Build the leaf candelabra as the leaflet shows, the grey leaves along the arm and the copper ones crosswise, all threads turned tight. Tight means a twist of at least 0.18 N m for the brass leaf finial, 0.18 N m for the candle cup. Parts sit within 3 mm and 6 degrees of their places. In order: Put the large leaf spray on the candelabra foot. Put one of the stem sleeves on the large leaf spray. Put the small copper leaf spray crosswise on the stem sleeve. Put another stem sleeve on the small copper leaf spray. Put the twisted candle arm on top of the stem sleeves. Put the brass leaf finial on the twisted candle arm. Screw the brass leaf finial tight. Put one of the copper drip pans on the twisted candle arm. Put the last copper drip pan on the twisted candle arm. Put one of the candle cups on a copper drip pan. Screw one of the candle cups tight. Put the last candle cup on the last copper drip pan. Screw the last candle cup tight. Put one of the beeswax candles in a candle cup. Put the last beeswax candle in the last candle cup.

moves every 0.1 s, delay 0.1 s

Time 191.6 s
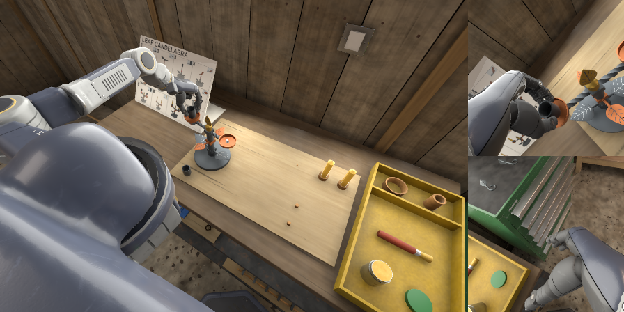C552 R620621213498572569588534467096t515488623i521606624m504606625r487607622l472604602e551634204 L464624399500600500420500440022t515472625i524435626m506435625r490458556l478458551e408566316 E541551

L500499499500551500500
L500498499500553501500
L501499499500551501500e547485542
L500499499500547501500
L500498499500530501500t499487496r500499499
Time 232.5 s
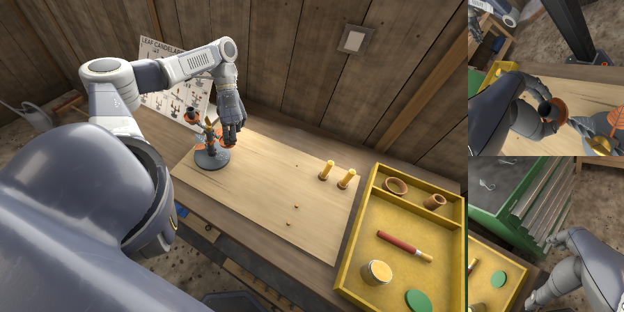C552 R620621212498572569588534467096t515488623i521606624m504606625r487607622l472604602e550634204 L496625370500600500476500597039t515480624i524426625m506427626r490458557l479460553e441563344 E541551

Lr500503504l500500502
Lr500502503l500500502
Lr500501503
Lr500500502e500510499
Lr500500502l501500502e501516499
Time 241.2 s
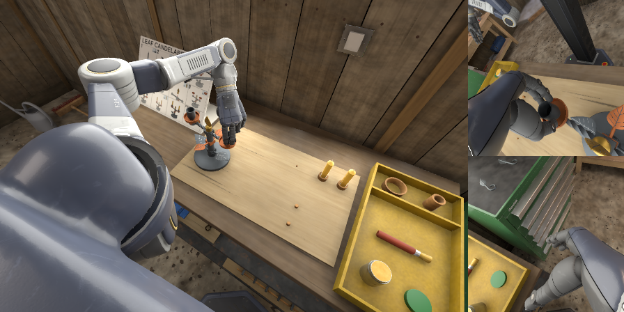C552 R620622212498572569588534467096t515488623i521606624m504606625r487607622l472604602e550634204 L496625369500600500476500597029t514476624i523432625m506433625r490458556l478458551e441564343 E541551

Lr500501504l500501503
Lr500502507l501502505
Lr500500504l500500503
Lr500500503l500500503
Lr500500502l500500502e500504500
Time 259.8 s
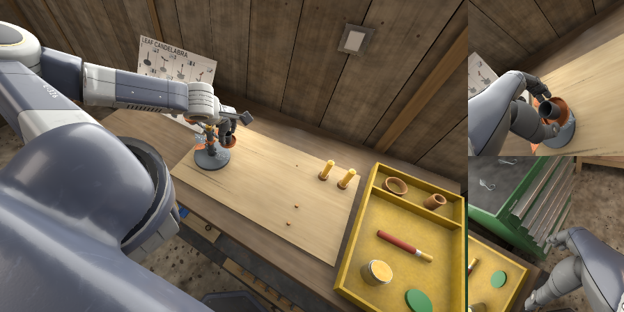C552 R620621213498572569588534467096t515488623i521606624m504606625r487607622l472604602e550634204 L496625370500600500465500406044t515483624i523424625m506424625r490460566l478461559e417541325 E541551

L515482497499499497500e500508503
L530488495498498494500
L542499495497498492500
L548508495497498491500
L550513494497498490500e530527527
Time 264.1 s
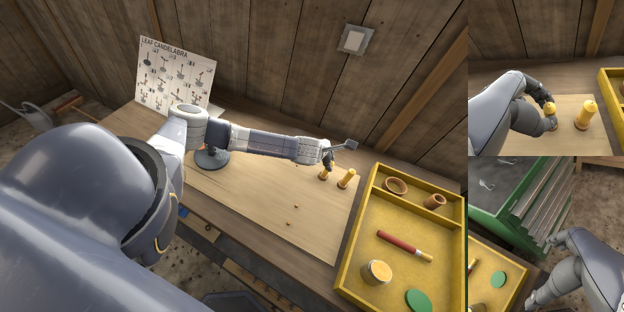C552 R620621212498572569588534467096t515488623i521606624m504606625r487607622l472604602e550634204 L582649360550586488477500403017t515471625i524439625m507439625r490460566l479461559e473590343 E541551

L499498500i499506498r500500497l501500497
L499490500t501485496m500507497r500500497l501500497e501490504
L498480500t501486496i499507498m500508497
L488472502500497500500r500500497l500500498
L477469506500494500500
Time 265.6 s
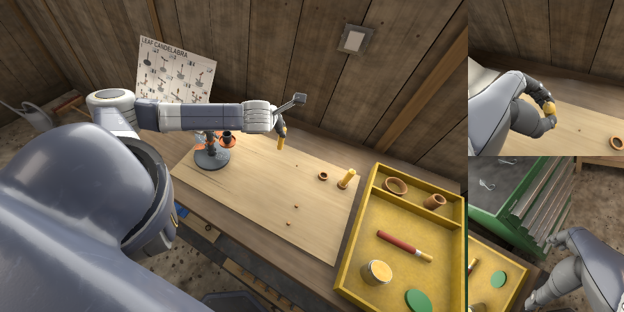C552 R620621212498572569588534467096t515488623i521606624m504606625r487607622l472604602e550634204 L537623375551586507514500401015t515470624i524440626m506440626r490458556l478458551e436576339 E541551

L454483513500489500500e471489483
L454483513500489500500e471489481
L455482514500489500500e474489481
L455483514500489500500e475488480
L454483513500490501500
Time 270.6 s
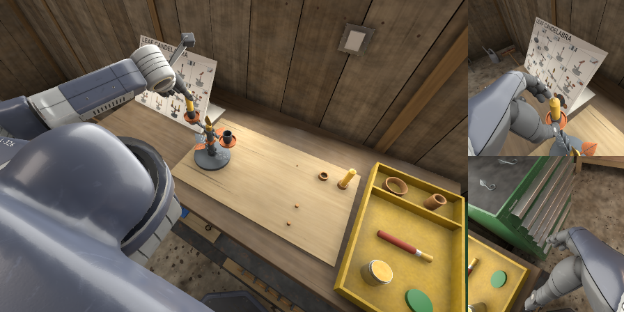C552 R620621213498572569588534467096t515488623i521606624m504606625r487607622l472604602e551634204 L464600391536587533565502424044t515483624i524424625m507424626r490459565l478460559e401561305 E541551

L540504468499511501500e504499509
L543506472499512501500e507500516
L545509476499512501500e514502525
L546511480499511501500e518505531
L548512485499511501500e522505535
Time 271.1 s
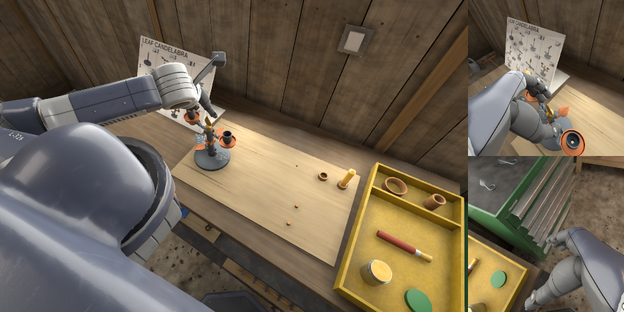C552 R620621213498572569588534467096t515488623i521606624m504606625r487607622l472604602e550634204 L486603374540589523547502412044t515483624i524424625m507424626r490460566l479461560e405561312 E541551

L549514488500512501500e529508536
L549515489500511501500e530510535
L548515490500511501500e534508533
L548514491500511501500e537509530
L549514490500511501500e539508528
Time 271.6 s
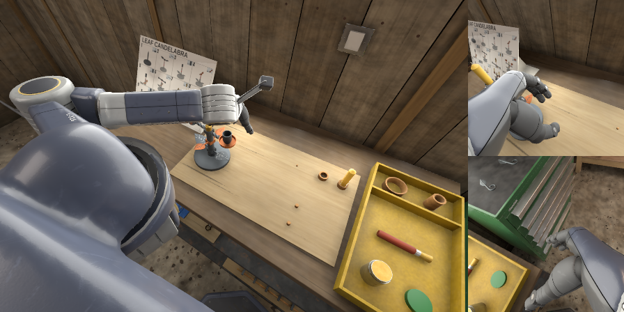C552 R620621213498572569588534467096t515488623i521606624m504606625r487607622l472604602e550634204 L513611368542590513527502404044t515483624i524424625m507424626r490460566l479461560e421565331 E541551

L548515490500511501500e540509524
L548514490500511501500e540508521
L548514490499511501500e542509517
L549514490500511501500e542507515
L549514490500511500500e542508511
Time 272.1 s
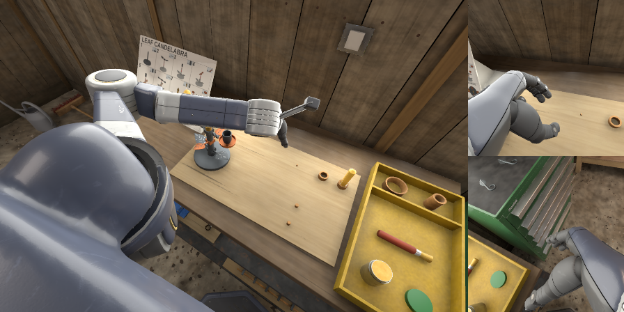C552 R620621213498572569588534467096t515488623i521606624m504606625r487607622l472604602e550634204 L541619362541591503505501400044t515483624i524424625m507424626r490460566l479461560e443570344 E541551

L548514491500510501500e542509508
L548514491500510501500e542505506
L548515490500511500500e542505503
L548514491500511501500e541506500
L548514491500511501500e542506497
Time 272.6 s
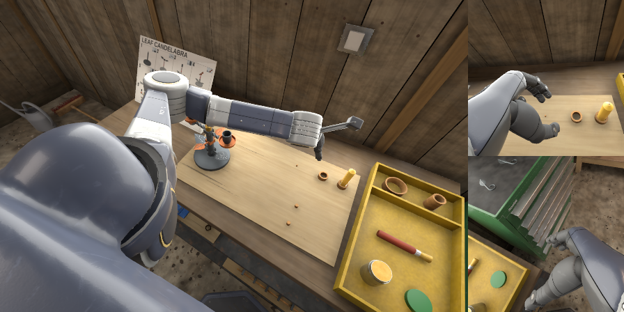C552 R620621212498572569588534467096t515488623i521606624m504606625r487607622l472604602e550634204 L568628357539592494485501401044t515483624i524424625m507424626r490460566l479461560e467573348 E541551

L546514491500510500500e540505495
L542514492500509500500e537505493
L530514494500506500500
L516513496500503500500
L505508498
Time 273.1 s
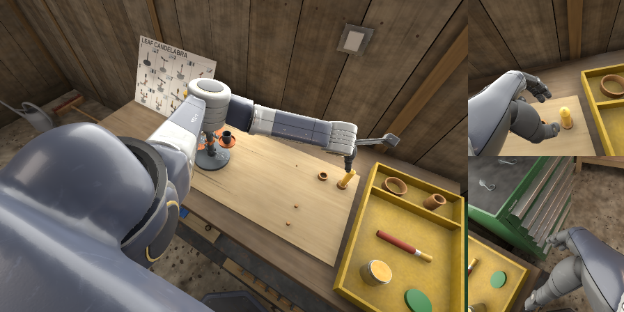C552 R620622212498572569588534467096t515488623i521606624m504606625r487607622l472604602e549634204 L592637352536593487467500405044t515483624i524424625m507424626r490460566l479461560e487576345 E541551

hold
hold
hold
hold
hold
L499499500
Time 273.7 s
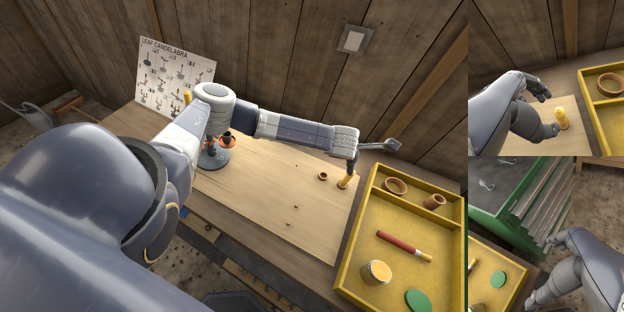C552 R620622212498572569588534467096t515488623i521606624m504606625r487607622l472604602e550634204 L593639352536593487467499406044t515483624i524424625m507424626r490460566l479461560e489578345 E541551

L499499501
hold
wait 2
L501507498
L504515497
L506518496
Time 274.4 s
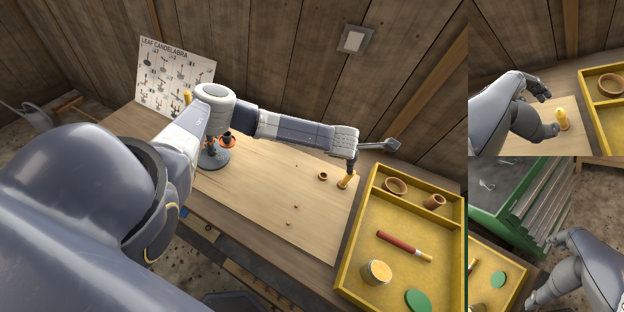C552 R620622212498572569588534467096t515488623i521606624m504606625r487607622l472604602e550634204 L594640352536593487467500406044t515483624i524424625m507424626r490460566l479461560e489578344 E541551

L506517497e510507495
L505514497
L503510498
L501505499
hold
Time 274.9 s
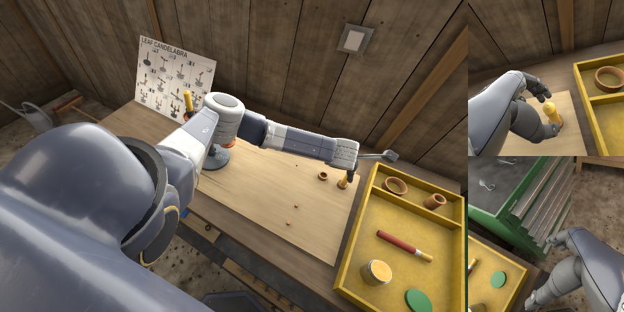C552 R620621212498572569588534467096t515488623i521606624m504606625r487607622l472604602e550634204 L597649351535593487467499406044t515483624i524424625m507424626r490460566l479461560e493582342 E541551

hold
Lt500495500i500504500m500505499
L499499499t500488500i500512500m500513499
Lt500488500
Lt500489500i500512500m500512500
Lt500490500i500505500m500504500
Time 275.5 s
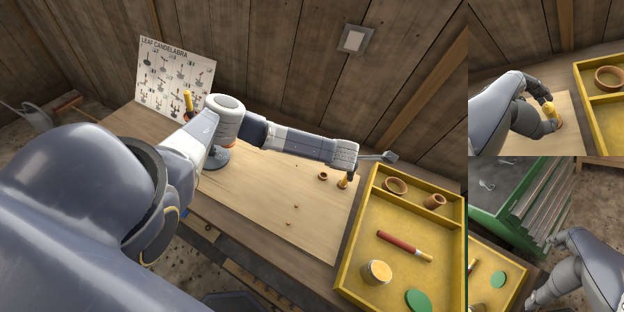C552 R620621212498572569588534467096t515488623i521606624m504606625r487607622l472604602e550634204 L597649351536593487467499406024t515473625i524434625m507434625r490460566l479461560e494583341 E541551

Lt500499500i500505500
Lt500498498i499502499m499502499
Lt501493497i499505498m499506498r500500498l500499498
Lt502487496i499506498m499507498r500500497l501500497
Lt501489498i499504499m500504499r500500497l501500497
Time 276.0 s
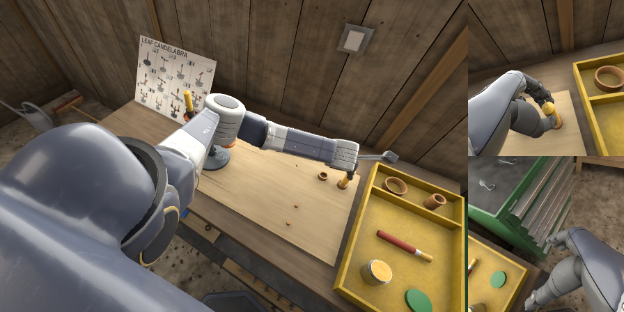C552 R620621212498572569588534467096t515488623i521606624m504606625r487607622l472604602e550634204 L597649351536593487467499406016t515470624i524439625m506439625r490460566l479461559e494583341 E541551

L499498499i499504499r500500497l501500497
L499489499r500500497
L497479500t501491497m500504498r500500497l500500498
L487472502500498500500t501490497i499505498r500500497l500500498e489485508
L475469504500495500500e479483511
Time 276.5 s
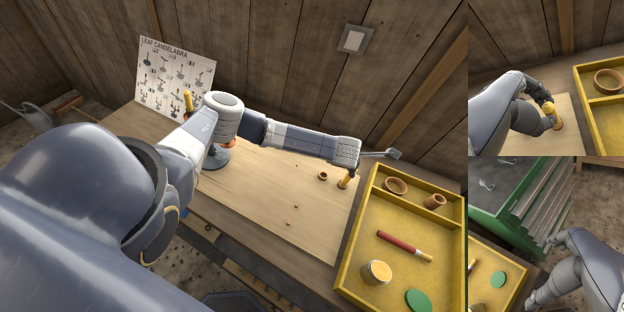C552 R620621212498572569588534467096t515488623i521606624m504606625r487607622l472604602e550634204 L597645351536592487467500406015t515469624i523439625m506439625r490460561l479461555e493581342 E541551

L463471506500492500500i499506498m500505498r500499497l500499498e471487511
L455477507500490500500t501488497e465492509
L452479508500490500500t501487496i499507498m500506497l500499498e462492507
L451479508500490500500r500499499l500499499e462491505
L452480507500490500500l500499499e462490503
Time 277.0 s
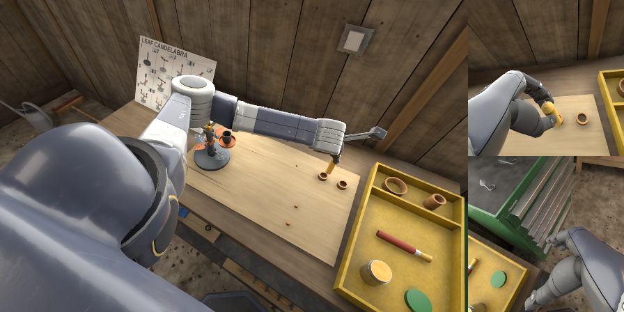C552 R620621212498572569588534467096t515488623i521606624m504606625r487607622l472604602e550634204 L577631355538592493481500402015t515469624i523439625m506439625r490459557l479460552e476574348 E541551

L452480507500490500500r500499499l500499499e462491500
L452479507500490501500e462490498
L452480508499490501500e461488496
L452480508499490500500t500487496r499498499e460488493
L452479507500489500500e461488491
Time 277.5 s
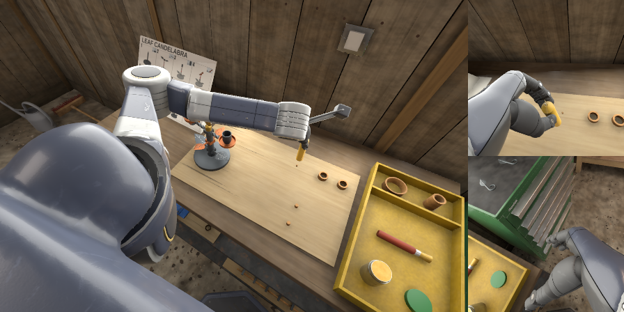C552 R620621212498572569588534467096t515488623i521606624m504606625r487607622l472604602e550634204 L551619359538592500501500400015t515469624i523439625m506439625r490458556l478458551e454569347 E541551

L452479507500489500500e461488488
L452480507500490501500
L452480507500490501500
L453479508500490500500e464488479
L453479508500490500500
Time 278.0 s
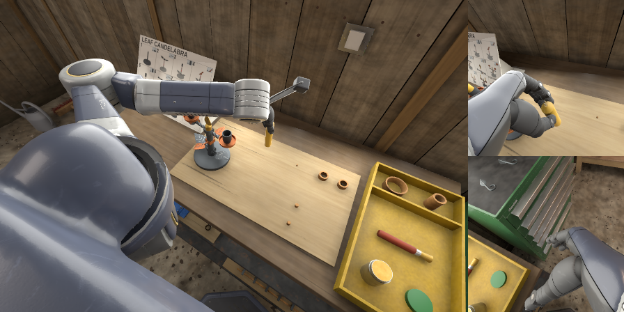C552 R620621212498572569588534467096t515488623i521606624m504606625r487607622l472604602e551634204 L524608364537592508521500402015t514469624i523439625m506439625r490457555l478458551e432562340 E541551

L453480507500490500500
L454481506500490500500e469492473
Re497498502 L458483506500491500500e474491474
L472495504500494500500
L486506502500497501500
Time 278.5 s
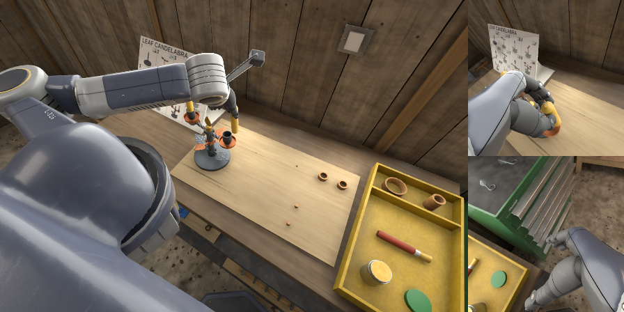C552 R620622213498572569588534467096t515488623i521606624m504606625r487607622l472604602e550634204 L499598369536592515539500408015t514469624i523439625m506439625r490457555l478458551e414558325 E541551

L496506501
L499502500
L500500498
hold
hold
